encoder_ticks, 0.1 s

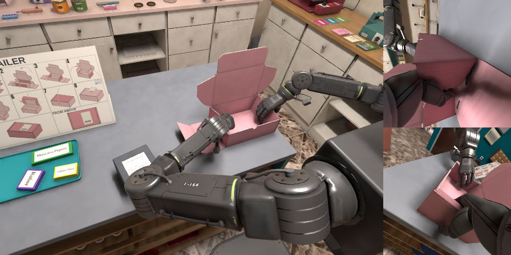R joints 59 49 -72 99 95 -59 -46, 477 -132 26, 0 0 -100, 8 100 0, 26, tips 13 24 104, 18 62 105, 4 63 106, -11 63 102, -23 62 91. L joints 49 48 -75 115 36 -35 -28, 506 76 22, 68 0 -73, 0 100 0, 0, tips 13 -35 103, 18 -45 105, 3 -42 105, -11 -39 102, -23 -39 92. Torso joints 737. Base. Camera 3 441 685, 60 -28 -75, -37 -93 5
2715,2606,1229,3173,3128,1377,1523,26,13,24,104,18,62,105,4,63,106,-11,63,102,-23,62,91,2607,2599,1195,3353,2463,1647,1724,0,13,-35,103,18,-45,105,3,-42,105,-11,-39,102,-23,-39,92,737,0,0,2048

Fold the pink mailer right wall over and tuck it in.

2715,2605,1229,3168,3130,1375,1521,23,13,27,104,18,63,105,4,61,105,-11,61,102,-23,61,91,2571,2596,1208,3341,2397,1677,1738,0,20,-72,75,16,-21,92,4,-32,99,-10,-34,99,-24,-39,92,736,0,0,2048
